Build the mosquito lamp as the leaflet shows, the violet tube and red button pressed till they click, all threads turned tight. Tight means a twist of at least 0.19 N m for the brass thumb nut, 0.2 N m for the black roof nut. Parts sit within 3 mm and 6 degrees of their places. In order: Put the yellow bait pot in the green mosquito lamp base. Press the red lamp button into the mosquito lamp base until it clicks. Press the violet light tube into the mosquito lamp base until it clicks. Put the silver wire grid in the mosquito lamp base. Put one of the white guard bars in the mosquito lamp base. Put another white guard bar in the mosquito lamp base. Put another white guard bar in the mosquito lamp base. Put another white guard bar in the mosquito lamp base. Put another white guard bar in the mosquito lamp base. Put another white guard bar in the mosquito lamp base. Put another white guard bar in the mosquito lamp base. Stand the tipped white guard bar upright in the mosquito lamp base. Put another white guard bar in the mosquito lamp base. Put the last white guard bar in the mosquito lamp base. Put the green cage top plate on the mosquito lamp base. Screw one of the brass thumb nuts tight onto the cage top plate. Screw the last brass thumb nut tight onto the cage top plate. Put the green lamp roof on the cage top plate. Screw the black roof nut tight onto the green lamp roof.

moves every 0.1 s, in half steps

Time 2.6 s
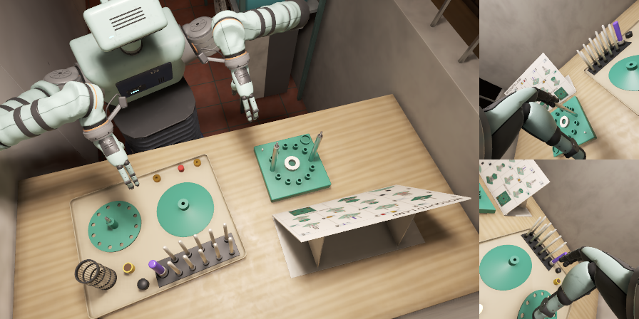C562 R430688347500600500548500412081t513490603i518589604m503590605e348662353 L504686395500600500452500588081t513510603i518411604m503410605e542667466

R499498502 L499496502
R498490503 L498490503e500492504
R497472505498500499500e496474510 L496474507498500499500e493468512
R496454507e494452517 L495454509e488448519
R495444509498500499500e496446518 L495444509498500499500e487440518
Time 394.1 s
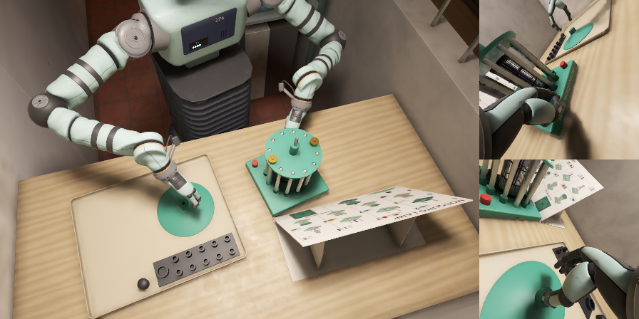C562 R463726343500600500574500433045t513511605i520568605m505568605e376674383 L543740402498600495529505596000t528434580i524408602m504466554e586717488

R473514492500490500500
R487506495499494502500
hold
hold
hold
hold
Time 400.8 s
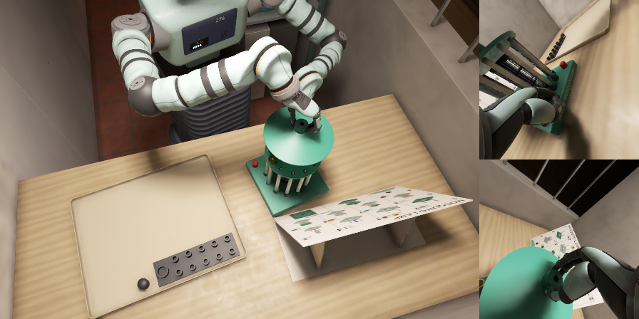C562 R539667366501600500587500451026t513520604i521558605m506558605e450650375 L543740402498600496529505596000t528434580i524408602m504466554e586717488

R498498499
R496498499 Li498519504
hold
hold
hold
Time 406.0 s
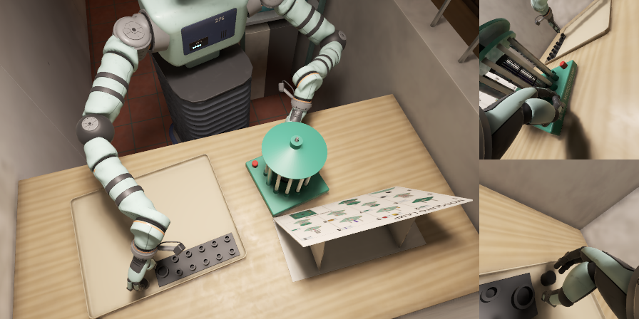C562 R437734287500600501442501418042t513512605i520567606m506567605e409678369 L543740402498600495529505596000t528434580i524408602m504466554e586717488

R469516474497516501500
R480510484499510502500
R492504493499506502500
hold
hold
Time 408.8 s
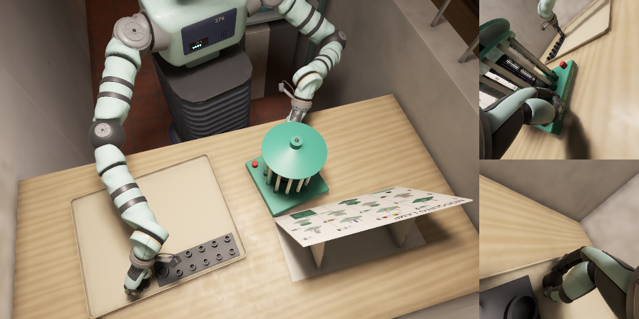C562 R434743285501600500436500423026t513518605i520556606m506557606e415684369 L543740402498600496529505596000t528434580i524408602m504466554e586717488

Rt500508499i499496499m499499499
hold
R502494501m500498499
R504472501500498500500m500497499
R507446505500494500500t501506498e484468496
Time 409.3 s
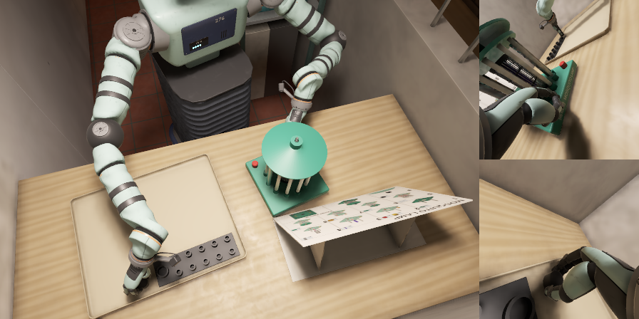C562 R434739285501600500437500422024t512520605i520556606m505557605e414683369 L543740402498600496529505596000t528434580i524408602m504466554e586717488

R521426518502486501500i500496499 Li498517503
R540418531502476501500
R558426545500462500500
R572440554500454500500 Li498518504
R576450560502450501500 Li498517504
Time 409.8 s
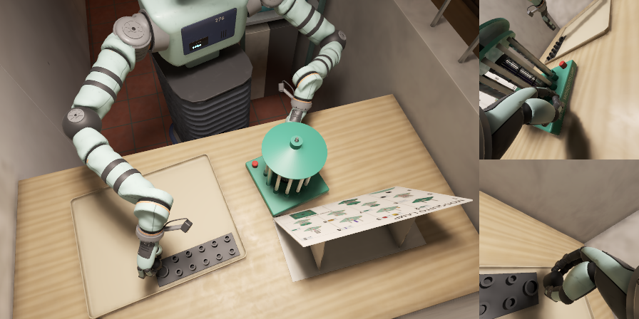C562 R446722294500600499460500408024t512520604i521556606m505557605e403672370 L543740402498600496529505596000t528434580i524407601m504466554e586717488

R580454561503448499500
R582454562503446499500
R580454561503446499500e495480502 Li498517505
R580454561501448498500e503482499
R582454562500448500500e510488497 Li498518505
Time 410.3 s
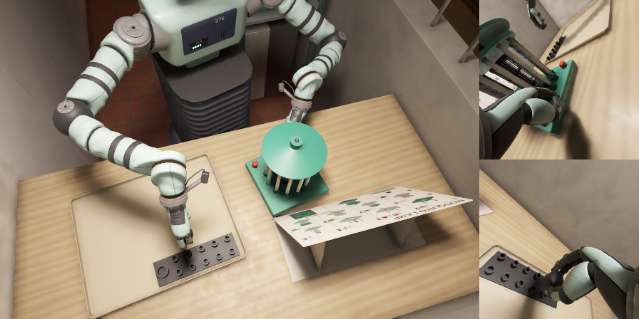C562 R470709313500600500514500401024t512520604i521556606m505557605e400666371 L543740402498600496529505596000t528434580i524407601m504466554e586717488

R581456559502446501500e517490495 Li498519505
R581454559503446499500
R580454561503446499500
R582454562501448498500
R580456561501448498500
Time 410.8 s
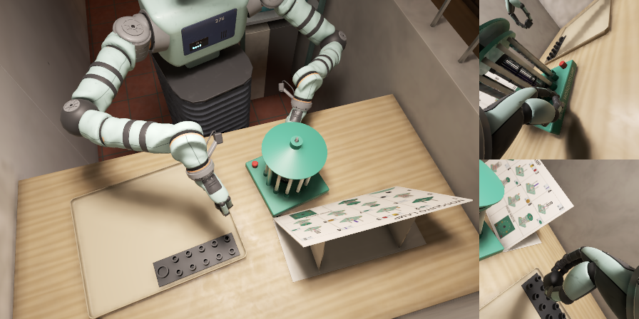C562 R491696329500600500560500420024t512520604i521556606m505557605e406664370 L543740402498600496529505596000t528434580i524407602m504466554e586717488

R580454561500448500500 Li497519504
R579454558500448500500
R579456558503448499500 Li497520504
R578456560503448499500
R578454560500448500500
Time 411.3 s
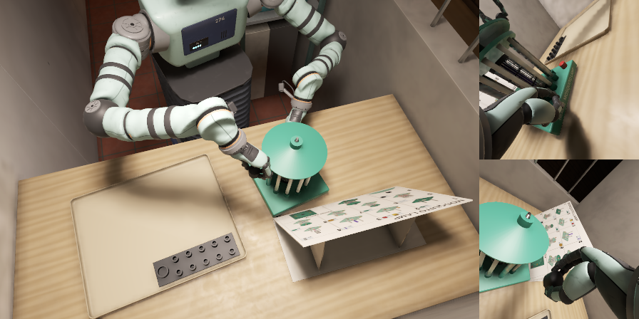C562 R513684346499600500591501459024t512520604i521556606m505557605e421662368 L543740402498600496529505596000t528434580i524408602m504466554e586717488

R578456560500448500500
R578456560501448498500
R577456558501450498500 Li498520505
R574460554500452500500
R561476548500460500500
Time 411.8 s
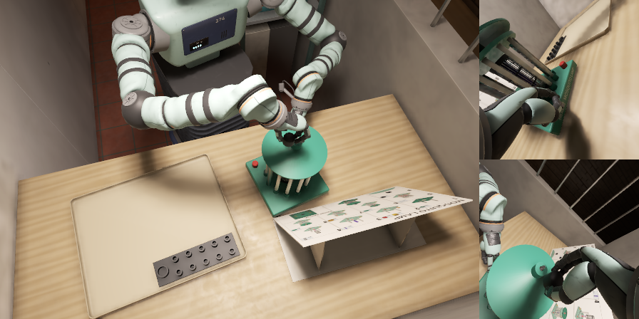C562 R534673362499600500600501506024t512520604i521556606m505557605e444658371 L543740402498600496529505596000t528434580i524407602m504466554e586717488

R548490539501468498500
R529508521501480498500 Li498520504
R510520508
R500514500t502506500i499496499
hold
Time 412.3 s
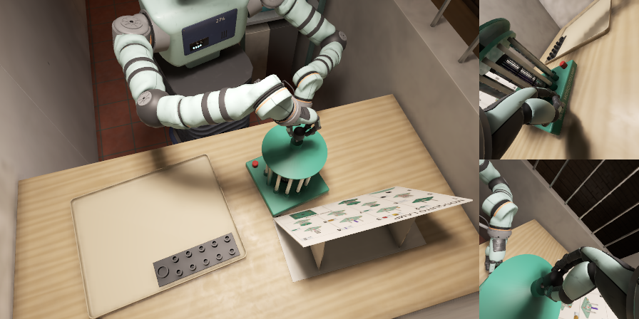C562 R539675366500600500598500518024t513520605i520556606m505557605e452659373 L543740402498600495529505596000t528434580i524408602m504466554e586717488

R500500500
hold
hold
R498498499
R498500499
R497506501500498500500
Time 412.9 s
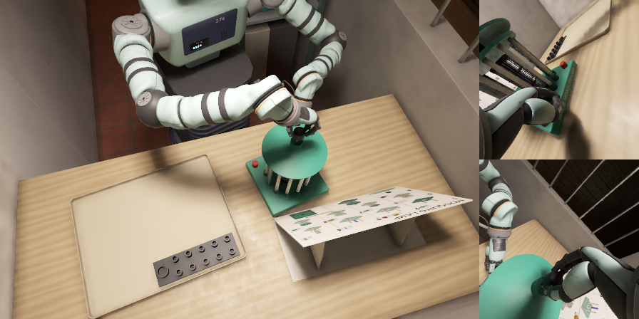C562 R539676366500600501598500518024t514520605i520556606m505557605e451660373 L543740402498600495529505596000t528434580i524408602m504466554e586717488

R497510501
R500510500t500507498m500499500
R500510500500510500500
R500510500500524500500
R498508499500542500500
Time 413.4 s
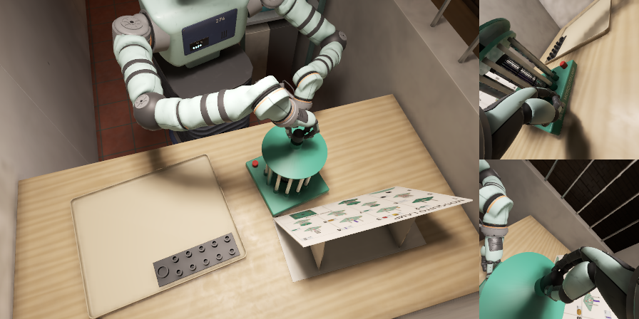C562 R539679366500600500600500506024t513520604i520556606m505557605e450661372 L543740402498600495529505596000t528434580i524408602m504466554e586717488

R498506499500562500500
R500504500500574500500
R500500500500576500500
R500498500500572500500
R500498500500566500500
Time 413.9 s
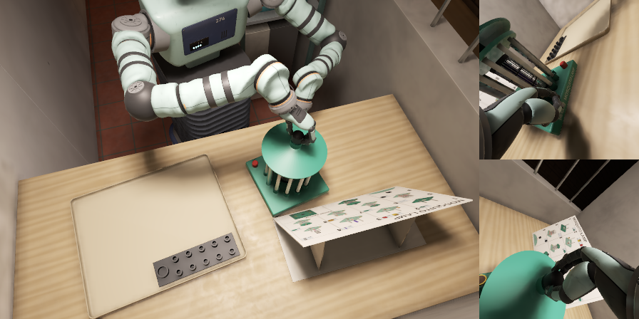C562 R539680366500600500582500442024t512521604i520556606m505558606e447652373 L543740402498600495529505596000t528434580i524408602m504466554e586717488

R500498500501548498500
R500498500500522500500 Li497519504
hold
R498498499500500500500
hold
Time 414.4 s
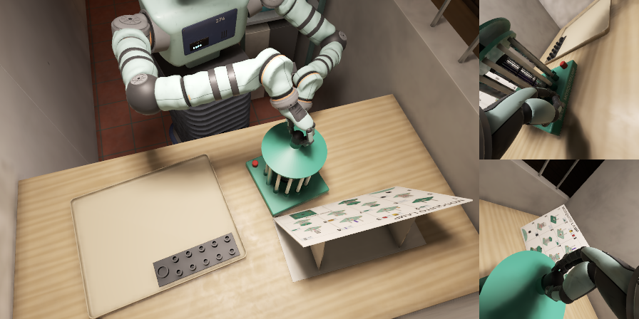C562 R539680366500600500572500430024t512521604i520556606m505558606e449648375 L543740402498600495529505596000t528434580i524408602m504466554e586717488

hold
R500498500500502500500t501503500i499498500
R501498498499502497500t499500500i500499500m500499500 Li498518504
R502496494489500490500t500499500i500501500m500501500
R507492492481500482500t500499500i500502500m500502500
R520494499486500486500t501499500i500503500m500504500
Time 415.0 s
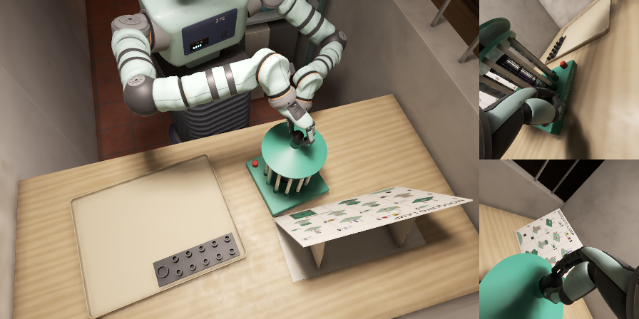C562 R540679365508599492571489430030t512515605i520557606m505558606e447649374 L543740402498600495529505596000t528434580i524408602m504466554e586717488

R533498503496498494500t500501499i500504500m500504500
R541498493t502501499i500507500m500505500
R538498478
R518498462t501506500
R495498456t499506500
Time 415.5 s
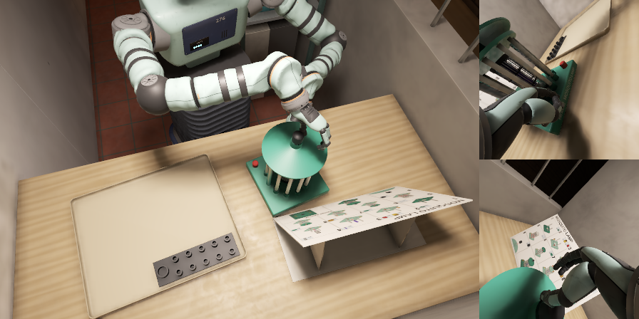C562 R548679362510599491571486431040t516512604i520564606m505564606e453651376 L543740402498600495529505596000t528434580i524407602m504466554e586717487

R470500466t497504500
R454500479t494501499
R454502503t492495500
R464502528t493489501
R486502539t497487501
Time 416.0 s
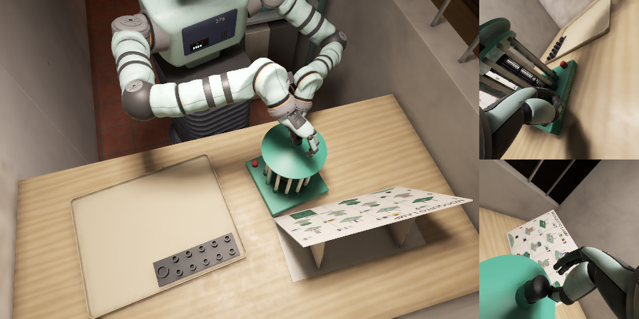C562 R539679359510599490571486431031t509521603i520564606m505565606e445651373 L543740402498600495529505596000t528434580i524408602m504466554e586717488

R507500539t500488501
R525498530t503492501
R536498517t505497501
R539500497
R533500478t504503500
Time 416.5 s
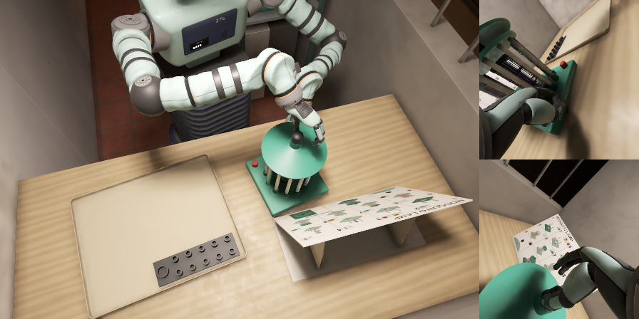C562 R546679365510599491571486431045t512507605i520564606m505565606e452650375 L543740402498600495529505596000t528434580i524408602m504466554e586717488

R514498462t502504500
R493498455t500505500
R471500464t496506500
R454500479t492504500
R452502502t489498500 Li497520505
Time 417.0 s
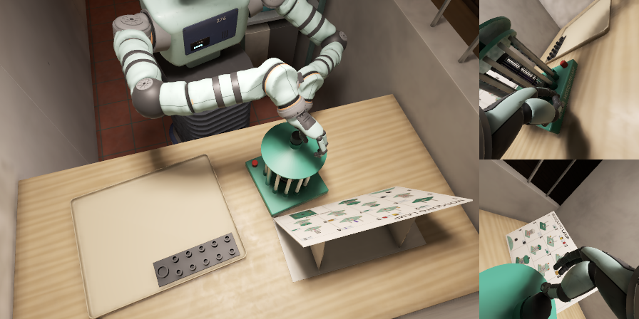C562 R544679357510599490570486430029t519523604i520564606m505565606e449652374 L543740402498600495529505596000t528434580i525407601m504466554e586717488

R461502526t489490500 Li496520505
R481502540t494486501
R504500542t499487501
R525500530t503491500
R537500515t505496500
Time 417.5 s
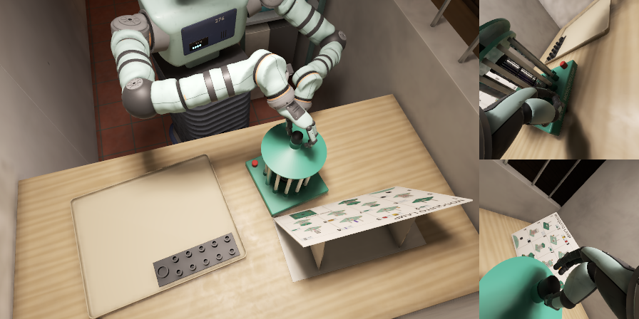C562 R541679365510599490571486431043t507509604i520564606m505565606e447650374 L543740402498600495529505596000t528434580i523408602m504466554e586717488

R539500497t505499500
R533500478t504503501 Li498519504
R515500463t503505501
R492500457t501506500
R470500466t498506500e472502488 Li498519504
